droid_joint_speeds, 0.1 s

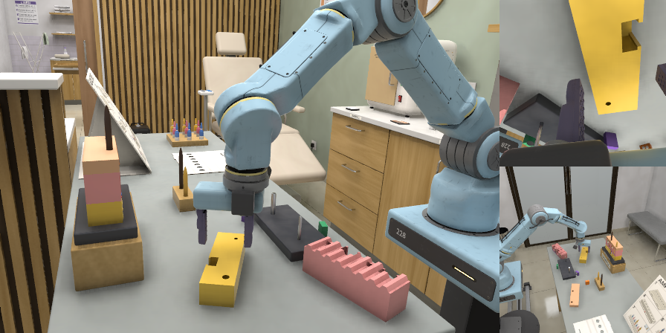R joints 0 44 15 85 -30 63 -62, 636 92 66, -1 -1 -100, 90 -44 0, 61. Torso joints 503. Camera 832 620 360, -34 -89 -30, -94 35 3

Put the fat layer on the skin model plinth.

[0.00, 0.01, 0.00, -0.02, 0.00, 0.01, 0.00, 0.15, 0.000]
